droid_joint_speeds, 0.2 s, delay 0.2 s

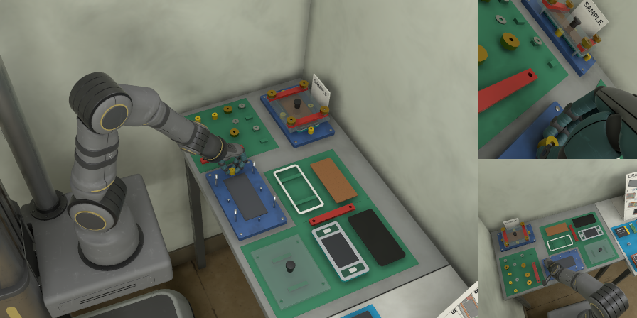R joints 28 6 48 142 -111 9 116, 398 121 827, 0 0 -100, 98 20 0, 8, tips 13 29 105, 18 49 105, 4 49 105. Torso joints 475. Base. Camera 89 -765 1923, 23 62 -75, 94 -35 0

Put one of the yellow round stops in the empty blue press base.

[0.00, -0.03, -0.01, 0.00, 0.04, -0.03, -0.04, 0.93, -0.004, -0.048, 0.016, 0.003, 0.024, 0.009, -0.001, 0.012, 0.004, 0.000, 0.000, 0.000, 0.00]
